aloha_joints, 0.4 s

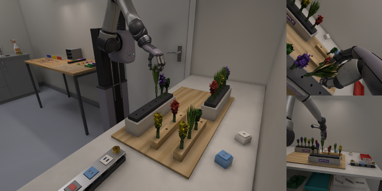R joints 161 -4 -21 115 -119 23 112, 499 -244 265, 0 0 -100, 100 0 0, 39, tips 13 9 105, 18 61 105, 4 60 105, -11 55 102. Torso joints 799. Base. Camera 899 -848 453, -57 71 -41, 79 61 -3
[2.814, -0.073, -0.373, 2.002, -2.080, 0.405, 1.956, 0.48, 0.013, 0.009, 0.105, 0.018, 0.061, 0.105, 0.004, 0.060, 0.105, -0.011, 0.055, 0.102, 0.799, 0.000, 0.000, 0.000]

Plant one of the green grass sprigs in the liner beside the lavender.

[2.787, -0.086, -0.380, 1.985, -2.087, 0.417, 1.972, 0.45, 0.013, 0.011, 0.105, 0.018, 0.060, 0.105, 0.004, 0.061, 0.105, -0.011, 0.056, 0.103, 0.799, 0.000, 0.000, 0.000]
